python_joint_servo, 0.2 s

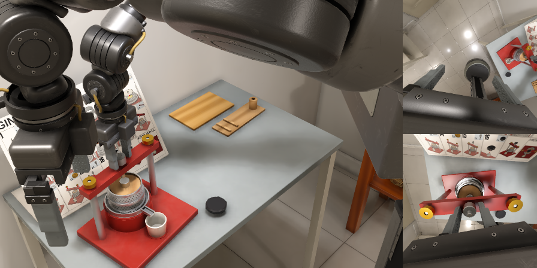R joints 93 8 -127 73 -56 13 7, 590 -141 215, -1 0 -100, -48 -88 0, 40. L joints 131 29 -127 95 -73 34 149, 547 283 517, 0 0 -100, 0 -100 0, 110. Torso joints 934. Base. Camera 375 672 909, 2 -79 -61, -100 -1 -2
right.servo_j([1.624, 0.143, -2.213, 1.279, -0.973, 0.228, 0.119])
right.gripper.move(0.040)
left.servo_j([2.283, 0.502, -2.210, 1.653, -1.273, 0.589, 2.609])
left.gripper.move(0.110)
torso.move(0.934)
base.move(0.000, 0.000, 0.000)

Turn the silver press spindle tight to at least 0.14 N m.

right.servo_j([1.622, 0.142, -2.223, 1.281, -0.958, 0.219, -0.417])
left.servo_j([2.276, 0.505, -2.209, 1.658, -1.267, 0.580, 2.615])
torso.move(0.939)
